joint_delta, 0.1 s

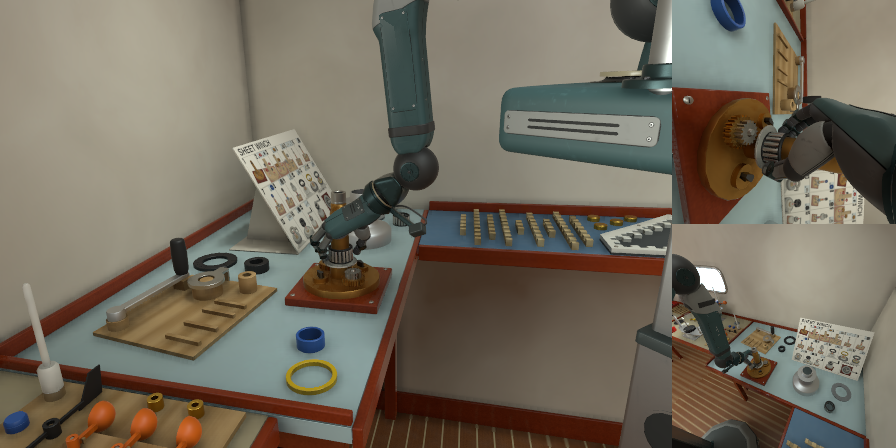R joints -36 63 124 -56 -50, 448 266 85, 56 -16 -81, 27 96 -1, 49, tips 16 13 124, 21 78 125, 4 77 125. Torso joints 814. Base. Camera -301 659 408, 85 -44 -30, -47 -88 -4

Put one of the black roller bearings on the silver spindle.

R500500500500500513t500494500i500508500m500508500 B500500500
